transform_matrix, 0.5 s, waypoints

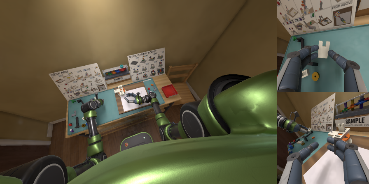R 497 -49 121, 63 77 -14, 72 -64 -27, 22, tips 0 -20 146, 12 19 147, -12 19 147. L 567 229 105, 65 31 -69, 1 -92 -40, 24, tips 0 22 146, 12 -19 146, -12 -19 146. Base. Camera 96 -22 891, 47 -16 -87, -33 -94 0
right matrix: 0.297 0.720 0.627 0.497 -0.069 -0.639 0.766 -0.049 0.952 -0.271 -0.140 0.121; gripper: 0.022; thumb: 0.000 -0.020 0.146; index: 0.012 0.019 0.147; middle: -0.012 0.019 0.147
left matrix: 0.759 0.012 0.651 0.567 -0.253 -0.916 0.311 0.229 0.600 -0.401 -0.693 0.105; gripper: 0.024; thumb: 0.000 0.022 0.146; index: 0.012 -0.019 0.146; middle: -0.012 -0.019 0.146
base: 0.000 0.000 0.000

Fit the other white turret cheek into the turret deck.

right matrix: 0.297 0.720 0.627 0.497 -0.068 -0.639 0.766 -0.049 0.952 -0.270 -0.141 0.121; thumb: 0.000 -0.019 0.146; index: 0.012 0.018 0.147; middle: -0.012 0.018 0.147
left matrix: 0.225 -0.433 0.873 0.549 -0.775 -0.623 -0.109 0.134 0.590 -0.652 -0.476 0.110; gripper: 0.009; thumb: 0.000 0.019 0.145; index: 0.012 -0.018 0.147; middle: -0.012 -0.018 0.147
